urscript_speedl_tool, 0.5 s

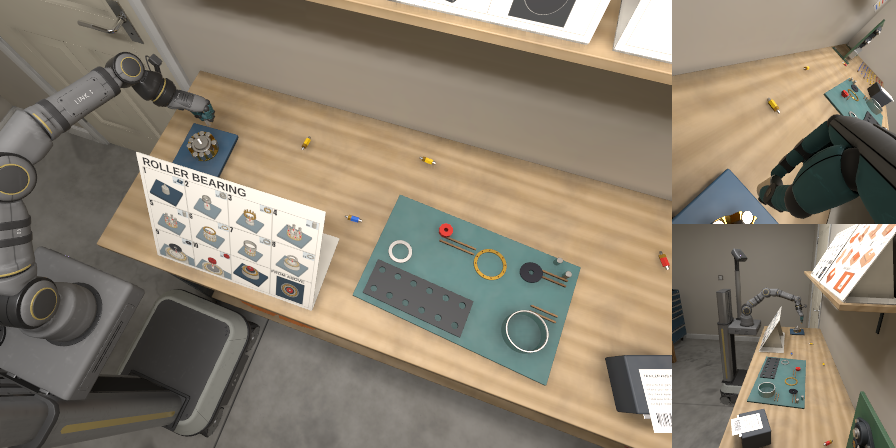R -375 866 633, 2 100 9, 98 0 -20, 3, tips 13 28 105, 13 50 106, 6 37 56. Base. Camera 1871, -5 93 36, 100 5 0

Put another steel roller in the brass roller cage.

speedl(in_tool([-0.001, -0.001, 0.004, 0.00, 0.00, 0.00]), a=5)
rq_move(255)
set_thumb([-0.002, -0.001, 0.000])
set_index([0.000, 0.002, 0.001])
set_middle([0.000, 0.000, 0.003])
set_base([0.000, 0.000, 0.000])
